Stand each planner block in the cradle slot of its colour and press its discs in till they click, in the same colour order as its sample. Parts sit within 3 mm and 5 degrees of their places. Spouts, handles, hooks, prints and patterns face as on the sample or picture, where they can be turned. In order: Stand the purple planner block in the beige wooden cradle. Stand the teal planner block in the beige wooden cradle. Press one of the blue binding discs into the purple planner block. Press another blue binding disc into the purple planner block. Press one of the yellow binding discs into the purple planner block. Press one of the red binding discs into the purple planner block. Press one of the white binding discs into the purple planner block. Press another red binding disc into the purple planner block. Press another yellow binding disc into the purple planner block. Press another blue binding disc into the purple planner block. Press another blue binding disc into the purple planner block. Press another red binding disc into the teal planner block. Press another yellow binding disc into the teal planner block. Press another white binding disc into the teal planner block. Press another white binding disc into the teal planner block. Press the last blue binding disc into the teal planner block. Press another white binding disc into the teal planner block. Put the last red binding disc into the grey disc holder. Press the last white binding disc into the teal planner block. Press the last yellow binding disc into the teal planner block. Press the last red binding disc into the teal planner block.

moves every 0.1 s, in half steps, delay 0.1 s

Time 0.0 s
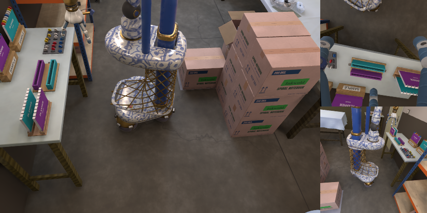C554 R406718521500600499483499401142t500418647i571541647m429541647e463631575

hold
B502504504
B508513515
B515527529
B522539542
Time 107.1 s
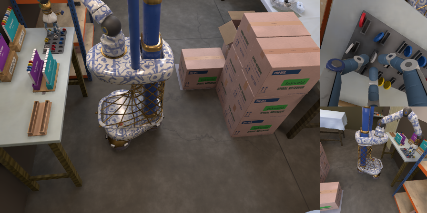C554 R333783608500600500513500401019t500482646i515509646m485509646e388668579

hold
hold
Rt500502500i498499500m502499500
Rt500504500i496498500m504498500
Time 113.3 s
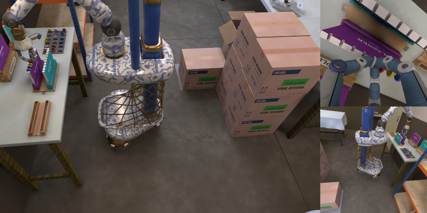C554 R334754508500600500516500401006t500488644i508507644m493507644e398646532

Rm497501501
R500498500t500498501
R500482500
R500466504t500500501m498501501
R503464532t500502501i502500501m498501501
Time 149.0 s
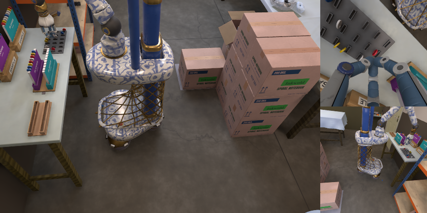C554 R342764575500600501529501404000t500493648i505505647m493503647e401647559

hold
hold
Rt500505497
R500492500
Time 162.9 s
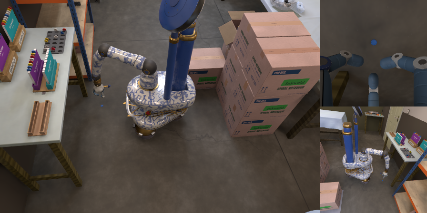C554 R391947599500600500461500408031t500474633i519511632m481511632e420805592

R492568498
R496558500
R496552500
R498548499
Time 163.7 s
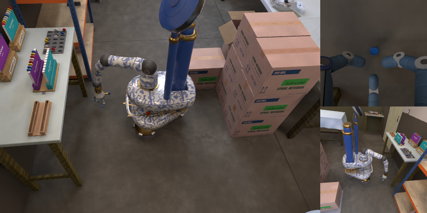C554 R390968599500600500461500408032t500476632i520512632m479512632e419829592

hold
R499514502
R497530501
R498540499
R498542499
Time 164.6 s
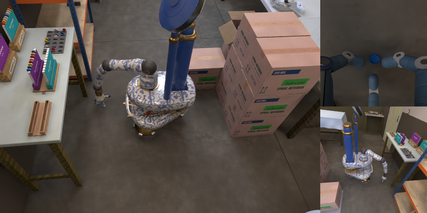C554 R389979599500600500461500408032t500476632i520512632m479512632e422841591

R500522500
R498520499
R500512500
hold
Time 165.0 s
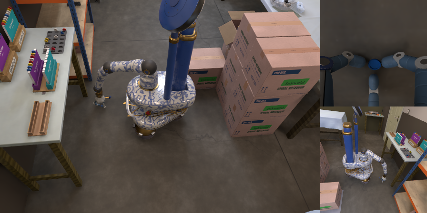C554 R389983599500600500461500408032t500476632i520512632m479512632e423847591

R500500500
hold
Rt500503500i498499500m502499500
Rt500505500i496498500m504498500
hold
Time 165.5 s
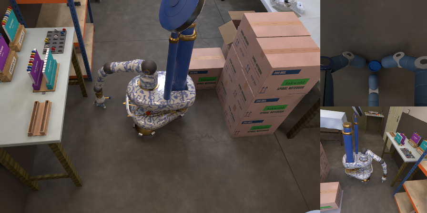C554 R389984599500600500461500408029t500478632i520511632m480512632e424847591

Rt500504500i496498500m504498500
Rt500503500i496498500m504498500
Rt500503500i496498500m504497500
Rt500503500i496498500m504497500
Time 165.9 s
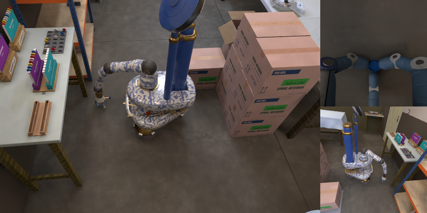C554 R389984599500600500461500408019t500483632i515509632m485509632e424847591

Rt500504500i501500500m499500500
Rt500501499i498498499m502499499
Rt500502498i495497497m505498497
hold
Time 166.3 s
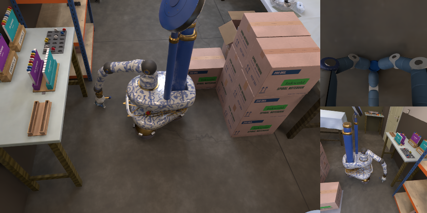C554 R389984599500600500461500408017t500484633i515509633m485508633e424847591

Rt500501498i496498497m504498497
hold
hold
R500492500t500502499i495498498m505499498
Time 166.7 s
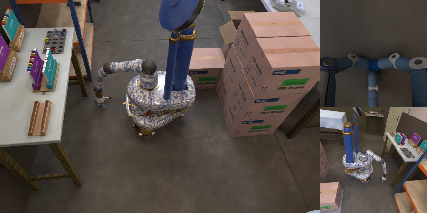C554 R389984599500600500461500408017t500483632i515508632m485508632e424847591

R500484500
R500480500
R499478502i495498497
R500470500m505498497
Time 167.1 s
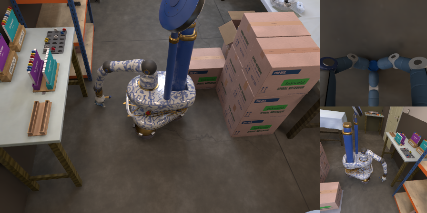C554 R389981599500600500461500408017t500483632i514508633m486509633e423844591

R500462500
R500460500
R500464500
R500476500
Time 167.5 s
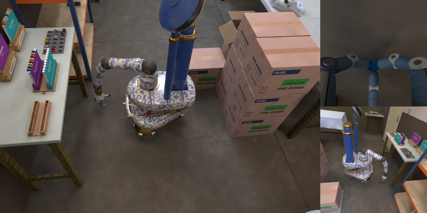C554 R389973599499600500461500408017t500483632i514508633m486509633e421836592

hold
hold
hold
R500482500
R500460500
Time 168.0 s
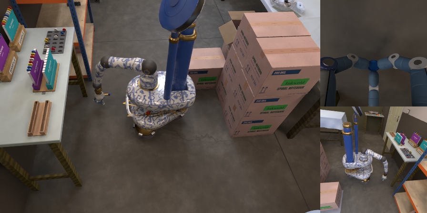C554 R389971599500600500461500408017t500483632i514508633m486509633e420833592

R502430501
R504408500
R508392502e499392497
R512390502
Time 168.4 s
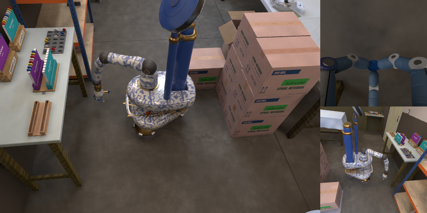C554 R390958599499600500461500408017t500483632i514508633m486509633e419819592

R515388502i495499497m504497497
R518386501
R517386503
R517386503
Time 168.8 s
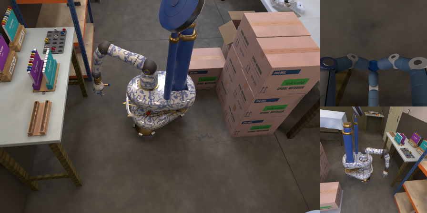C554 R393935599499600500461500408017t500483632i514508632m485508633e422796592

R515386502
R515386502
R517386503
R518388501
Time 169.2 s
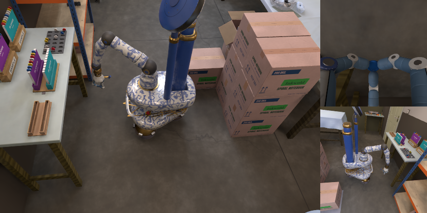C554 R396911599499600500461500408017t500483632i514508632m485508633e431775591

R519388495
R520388489
R524390482e572428467
R527392474
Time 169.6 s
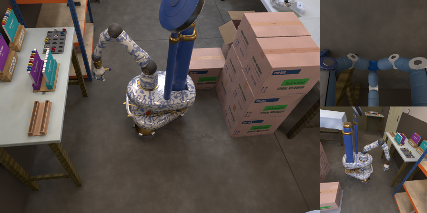C554 R400888599499600500461500408017t500483632i514508632m485508633e445757588

R530396464
R532400456
R536404449
R538408441
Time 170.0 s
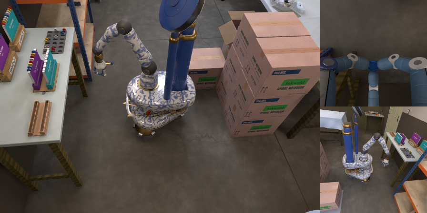C554 R406866592499600500461500408017t500483632i514508632m485508633e461744579

R540414435
R541420433
R542424432
R539428437t500502500m506497496
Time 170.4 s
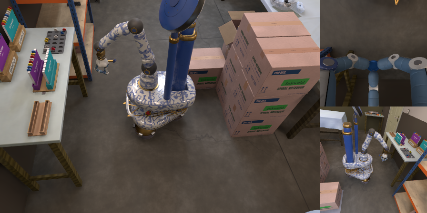C554 R414849579499600500461500408017t500483632i514508632m485508633e480736571

R529444450
R520462465
R508480482
hold
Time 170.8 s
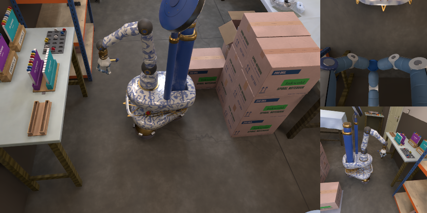C554 R421837568499600500461500408017t500483633i514508632m486508632e493734567

hold
R500500500
hold
R500494500
